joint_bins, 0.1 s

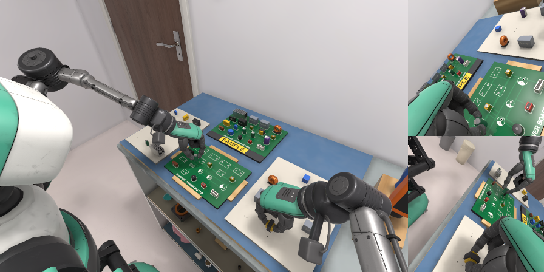R joints 128 79 -110 108 128 -74 -67, 460 -270 75, -1 0 -100, 0 100 0, 4, tips 15 34 125, 16 62 125, 7 45 63, -10 42 56, -22 42 51. L joints 139 41 -118 123 73 -48 63, 502 25 80, 0 -4 -100, -87 48 -2, 2, tips 14 -35 124, 16 -59 125, 7 -45 63, -10 -42 56, -22 -42 51. Torso joints 126. Base. Camera 219 -349 551, 51 57 -64, 69 -72 -10

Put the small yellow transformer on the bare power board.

127 128 128 128 128 129 128 0 128 128 128 128 128 128 128 128 128 128 128 128 128 128 128 125 110 131 124 125 106 167 0 128 128 128 128 128 128 128 128 128 128 128 128 128 128 128 129 128 128 128
